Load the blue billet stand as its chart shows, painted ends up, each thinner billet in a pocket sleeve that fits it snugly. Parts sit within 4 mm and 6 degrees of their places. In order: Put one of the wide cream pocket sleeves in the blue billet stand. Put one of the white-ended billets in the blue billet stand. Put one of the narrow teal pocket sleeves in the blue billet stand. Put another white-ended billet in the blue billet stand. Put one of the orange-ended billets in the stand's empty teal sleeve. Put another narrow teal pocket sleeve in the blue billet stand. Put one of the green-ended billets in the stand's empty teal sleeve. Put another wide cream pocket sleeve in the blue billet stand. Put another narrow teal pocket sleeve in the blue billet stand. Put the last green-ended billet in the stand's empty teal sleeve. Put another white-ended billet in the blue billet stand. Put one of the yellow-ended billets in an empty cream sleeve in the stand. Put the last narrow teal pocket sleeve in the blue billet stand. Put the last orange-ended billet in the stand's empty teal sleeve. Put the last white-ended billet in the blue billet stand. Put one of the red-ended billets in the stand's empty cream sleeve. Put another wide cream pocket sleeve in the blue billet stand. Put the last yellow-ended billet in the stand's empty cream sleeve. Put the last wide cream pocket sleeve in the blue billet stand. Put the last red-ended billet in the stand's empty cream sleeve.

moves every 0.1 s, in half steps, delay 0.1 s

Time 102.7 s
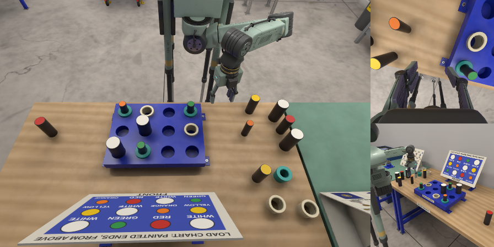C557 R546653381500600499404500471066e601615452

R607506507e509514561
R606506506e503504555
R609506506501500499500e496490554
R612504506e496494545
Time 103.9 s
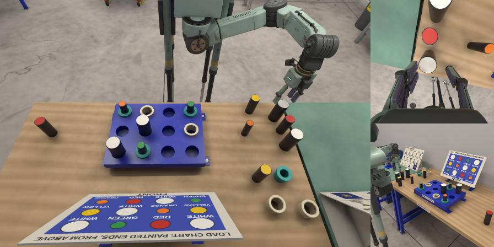C557 R609656384499600500404499471066e602616472

R499500499
hold
hold
hold
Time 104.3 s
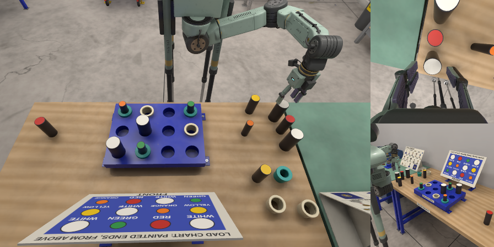C557 R610656384500600500404500471066e602616471

R500516500
R500534500
R499550501
R499552499e504520507
R500546500
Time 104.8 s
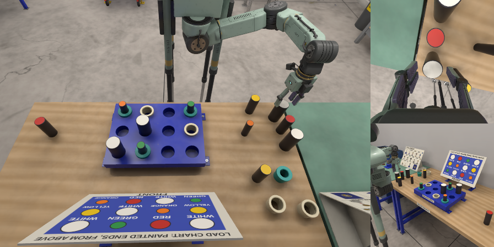C557 R610664384500600500404500472066e603621472

R500530500
R499514501
hold
R500500500
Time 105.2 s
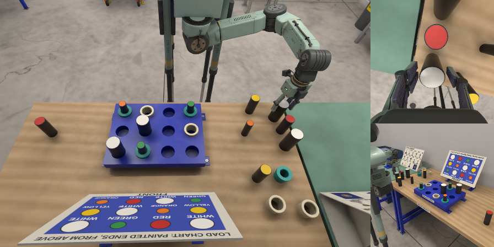C557 R610669384500600500404500472066e603623473

hold
R500500500500500500473
R500500500
hold
hold
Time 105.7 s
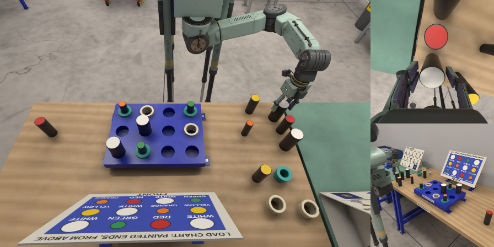C557 R610669384500600500404500471056e603623473

hold
hold
hold
hold
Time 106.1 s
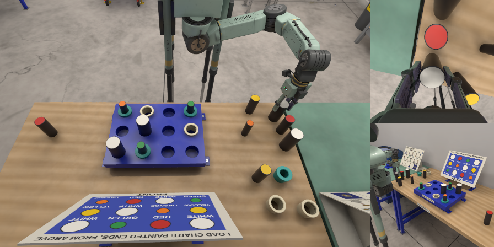C557 R610669384500600500404500472049e603623473

R500496500
R500472500
R496442499
R479410493e489452486
